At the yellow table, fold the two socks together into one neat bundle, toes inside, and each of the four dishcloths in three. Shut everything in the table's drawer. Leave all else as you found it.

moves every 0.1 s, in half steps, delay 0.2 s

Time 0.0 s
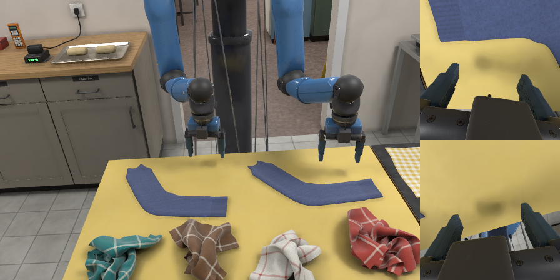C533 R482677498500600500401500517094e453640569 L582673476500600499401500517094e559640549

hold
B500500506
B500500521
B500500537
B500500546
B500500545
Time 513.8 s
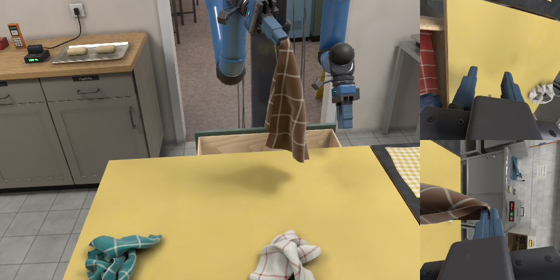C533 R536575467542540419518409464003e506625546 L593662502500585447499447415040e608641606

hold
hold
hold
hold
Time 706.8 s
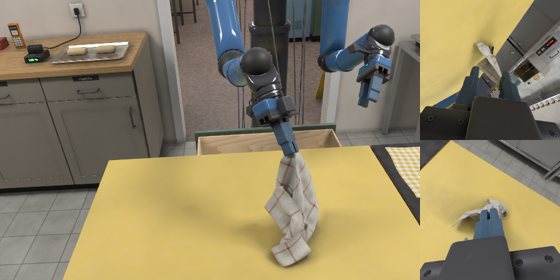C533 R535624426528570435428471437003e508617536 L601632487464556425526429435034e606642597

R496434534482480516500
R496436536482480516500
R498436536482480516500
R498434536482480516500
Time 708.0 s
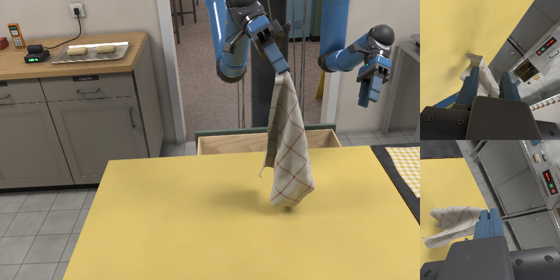C533 R534585450536552423478425438003e506621540 L601632487464556425526429435034e606642597

R500474536482484518500
R502476536482484518500
R504478536482484520500
R504482536480484520500
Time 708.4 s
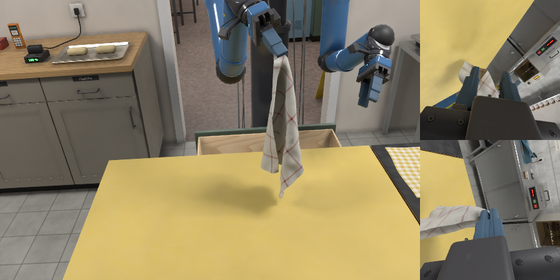C533 R534580457539548421494416446003e506622542 L601632487464556425526429435034e606642597

R504486534482486518500
R504490528486490514500
R504494518490492510500
R502498508
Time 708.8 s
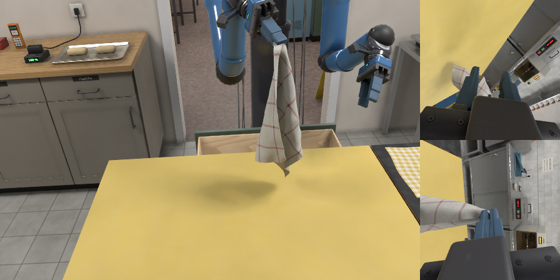C533 R535576465541542419513410459003e506624545 L601632487464556425526429435034e606642597

hold
hold
hold
hold
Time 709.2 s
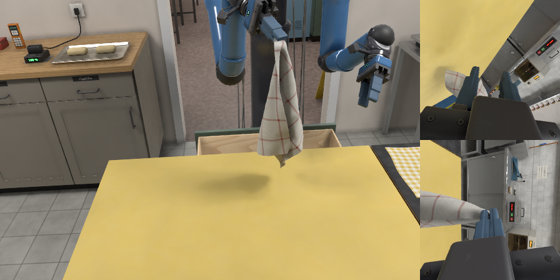C533 R535575467542541419518409464003e506625546 L601632487464556425526429435034e606642597

hold
hold
hold
hold
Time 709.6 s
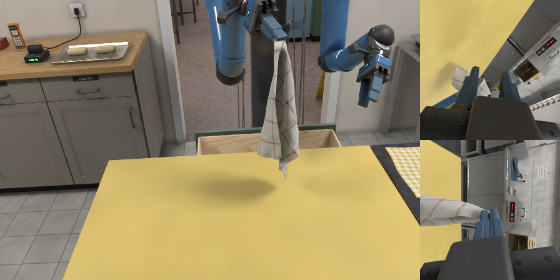C533 R535575467542541419518409464003e506625546 L601632487464556425526429435034e606642597

hold
hold
hold
hold
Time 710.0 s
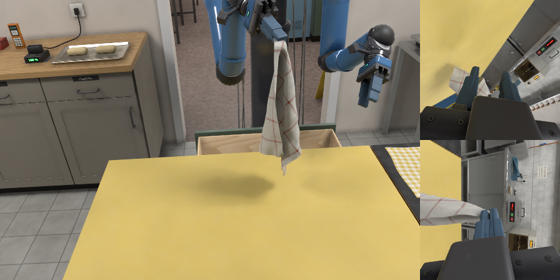C533 R535575467542541419518409464003e506625546 L601632487464556425526429435034e606642597

hold
hold
hold
hold
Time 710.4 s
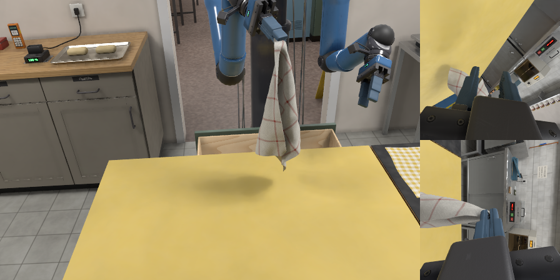C533 R535575467542541419518409464003e506625546 L601632487464556425526429435034e606642597

hold
hold
hold
hold
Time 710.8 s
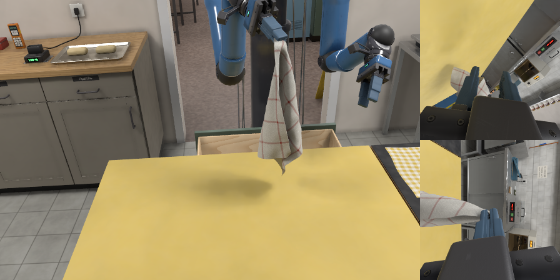C533 R535575467542541419518409464003e506625546 L601632487464556425526429435034e606642597

hold
hold
hold
hold
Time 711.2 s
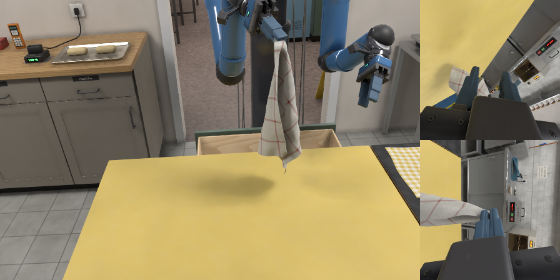C533 R535575467542541419518409464003e506625546 L601632487464556425526429435034e606642597

hold
hold
hold
hold
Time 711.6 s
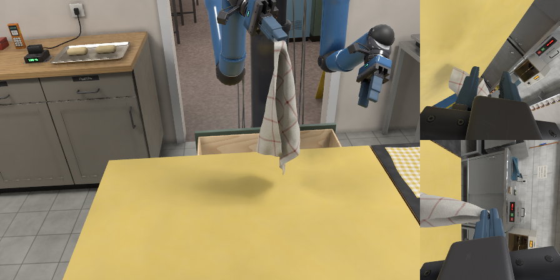C533 R535575467542541419518409464003e506625546 L601632487464556425526429435034e606642597

hold
hold
hold
hold
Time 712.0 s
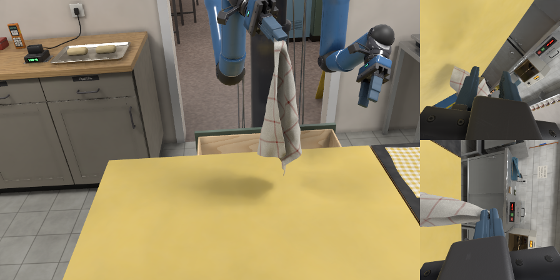C533 R535575467542541419518409464003e506625546 L601632487464556425526429435034e606642597

hold
hold
hold
hold
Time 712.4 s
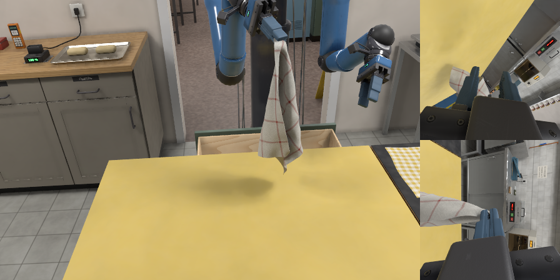C533 R535575467542541419518409464003e506625546 L601632487464556425526429435034e606642597

hold
hold
hold
hold
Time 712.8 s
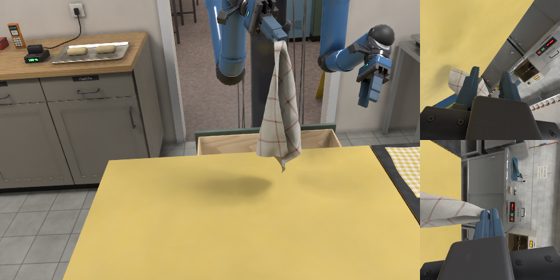C533 R535575467542541419518409464003e506625546 L601632487464556425526429435034e606642597

hold
hold
hold
R500500500502504494500
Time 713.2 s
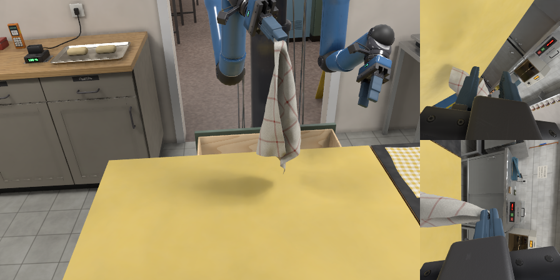C533 R535575467542541419518409464003e506625546 L601632487464556425526429435034e606642597

R500500500506508488500
R500498500510512480500
R500498500514516474500
R500500500516516472500
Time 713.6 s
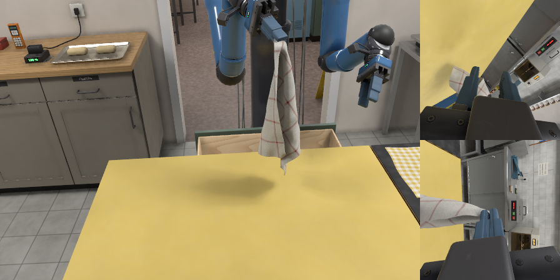C533 R535575467542541419513409461003e506625546 L601632487464556425526429435034e606642597

R500500500514516472500
R500500498514516474500
R500498498514516474500
R498498498514516472500
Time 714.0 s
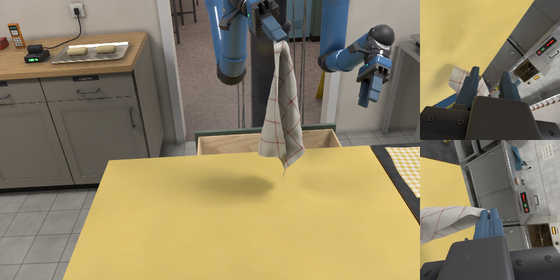C533 R536575467540541418486414451003e507625546 L601632487464556425526429435034e606642597

R500500500514516472500
R500500500514518472500
R500500500514518472500
R500498500514516472500
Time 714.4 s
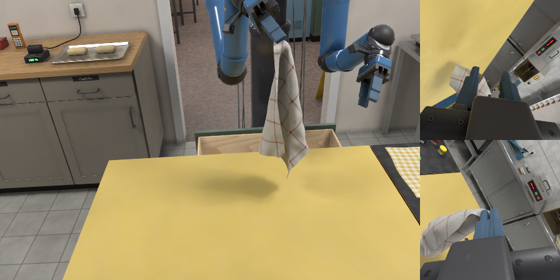C533 R535575466538541417462426445003e507625546 L601632487464556425526429435034e606642597

R500498498514516472500
R500500498514516472500
R500500500514516472500
R500498500512516472500
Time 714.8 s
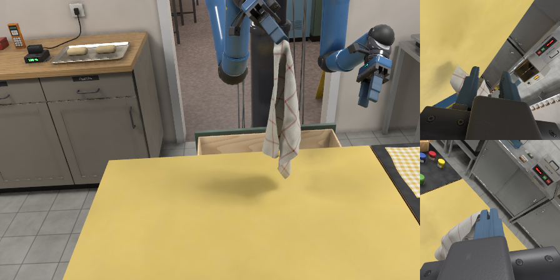C533 R535575466537542417440442444003e508624545 L601632487464556425526429435034e606642597

R500498500512516472500
R500500500512516472500
R500500498512516472500
R500500498514516472500
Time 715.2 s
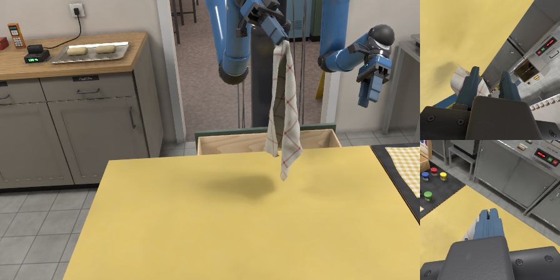C533 R535575466536542417425460448003e508624545 L601632487464556425526429435034e606642597

R500498498514516472500
R500498500512516472500
R500500500512516470500
R500500500512516470500
